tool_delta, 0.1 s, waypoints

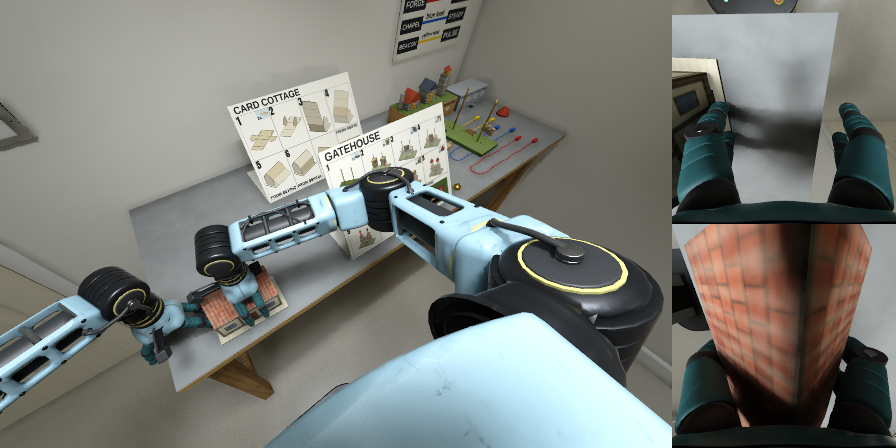R -208 580 243, -4 100 5, -54 -7 84, 90, tips 18 -55 133, 19 51 133, -19 50 133, -19 -56 133. L -342 595 163, 0 100 0, -83 0 -56, 112, tips 19 66 131, 19 -66 132, -19 -66 131, -19 66 131. Base. Camera 610, 0 78 63, 100 0 0

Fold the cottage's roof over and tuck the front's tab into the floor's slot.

R499500512505499500485t500512502i500478501m500479501r500522503 L500502504497500500499t500500500i500503501m500505502r500500500 B500500500
